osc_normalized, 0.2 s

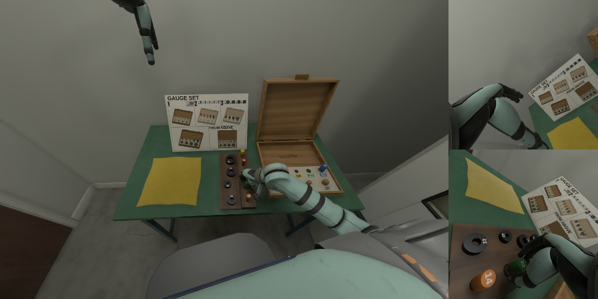R 351 -192 66, 0 0 -100, 92 38 0, 30, tips 13 17 105, 18 61 106, 3 59 105. L 486 42 544, 0 0 -100, -100 0 0, 81, tips 13 10 103, 18 -89 104, 3 -90 105. Base. Head -14 49. Camera 75 -20 658, 63 -16 -76, -25 -97 0

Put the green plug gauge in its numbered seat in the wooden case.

[-0.005, -0.002, -0.022, 0.000, 0.000, 0.000, 0.91, 0.000, 0.035, 0.000, 0.000, -0.024, 0.000, 0.000, 0.001, 0.001, 0.000, 0.000, 0.000, 0.000, 0.000, 0.000, -1.00, 0.000, 0.000, 0.000, 0.000, 0.000, 0.000, 0.000, 0.000, 0.000, 0.000, 0.000, 0.000, 0.000, 0.000]
